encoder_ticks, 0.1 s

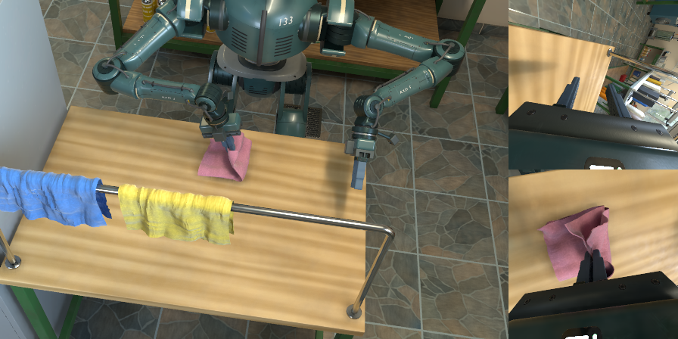R joints 70 38 -77 121 80 -81 80, 364 -51 868, 0 31 -95, 0 95 31, 3. L joints 98 76 -102 127 45 -57 -25, 506 305 956, 76 -1 -65, 65 -1 76, 49. Torso joints 334. Base. Camera 1475 49 2210, -61 -1 -79, -11 99 7
2844,2482,1177,3420,2962,1130,2953,3,3157,2915,887,3492,2557,1399,1767,49,334,0,0,2048

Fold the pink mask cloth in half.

2814,2531,1187,3433,2962,1171,2911,2,3157,2915,887,3492,2557,1399,1767,49,334,0,0,2048
